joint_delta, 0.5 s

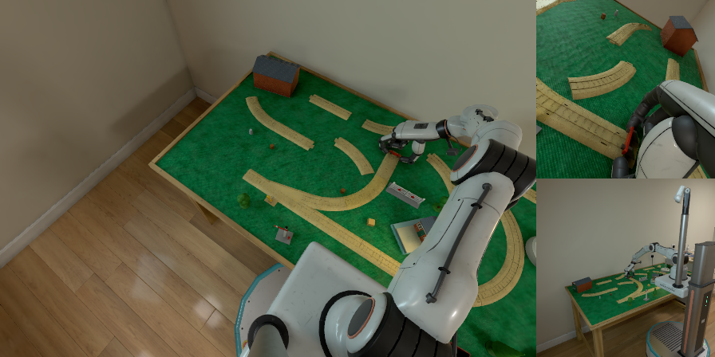R joints 3 75 48 -117 -86 96, 718 90 743, -14 0 -99, -1 100 0, 28, tips 24 32 155, 24 98 157, 9 64 89, -14 60 80, -31 59 72. Torso joints 551. Base. Head 35 63. Camera -6 193 1597, 37 26 -89, 58 -82 0

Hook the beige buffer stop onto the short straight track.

R501506490501497507485t500505499i500495499m500500500r500500500l501499501 B500500500
